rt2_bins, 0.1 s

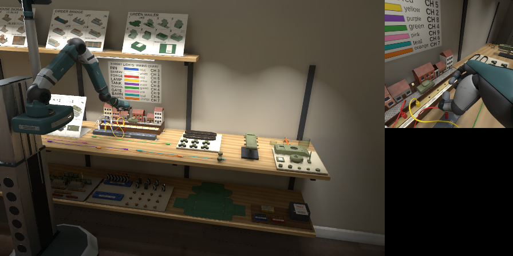R 310 543 192, -22 60 -77, 92 38 3, 12, tips 17 28 106, 17 66 108, 7 44 74. Base. Camera 1064 -1371 822, -13 93 -35, 99 15 4

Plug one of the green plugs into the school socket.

0 137 128 125 123 122 131 222 128 128 128 128 128 128 128 128 128 128 128 128
